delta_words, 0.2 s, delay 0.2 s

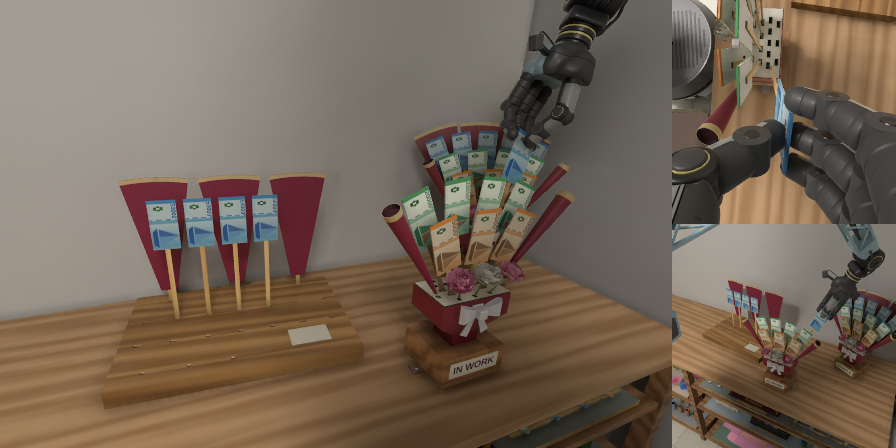R 372 63 719, -37 91 -19, -39 3 92, 0, tips 0 -9 175, 30 9 177, 0 10 178, -30 9 177. Base. Camera 490, 1 33 94, 100 -3 0

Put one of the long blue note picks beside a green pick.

R down 7 near 7 open 1t500514494i500495498m500490496r500494497 B500500500
